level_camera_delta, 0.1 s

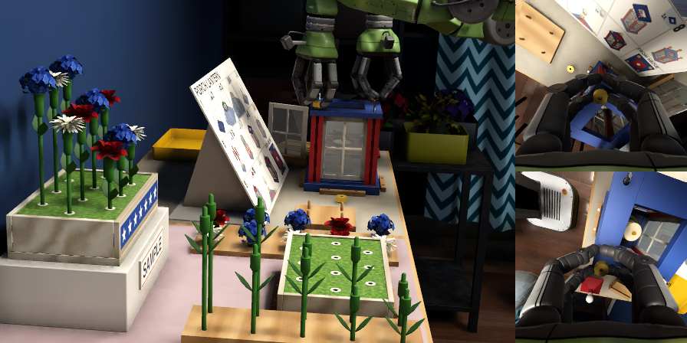R 279 335 1927, 1 100 -6, -98 0 -18, 0, tips 19 -10 144, 18 6 142, -18 18 146, -18 -17 146. L 128 335 1826, -6 100 -3, -48 0 88, 0, tips 18 8 144, 18 -6 142, -18 -18 146, -18 16 146. Base. Camera 537, 1 26 96, 100 -3 0

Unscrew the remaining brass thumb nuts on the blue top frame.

R508500504500442500501t500501500i500499499m500488496r500513495 L507500494500442500500t500499499i500501499m500512496r500489496 B500500500
